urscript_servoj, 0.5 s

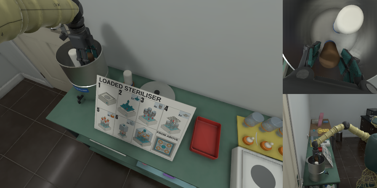R joints 128 -12 27 64 -15 -66 107, 871 137 239, -1 0 -100, 96 27 -1, 64. Torso joints 583. Camera 537 -348 715, 49 28 -83, 49 -87 0
servoj([2.2357, -0.2079, 0.4726, 1.1124, -0.2666, -1.1558, 1.8660])
rq_move(109)
set_torso([0.583])

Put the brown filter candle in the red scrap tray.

servoj([2.2787, -0.3052, 0.3075, 1.1164, -0.0514, -1.1336, 2.6884])
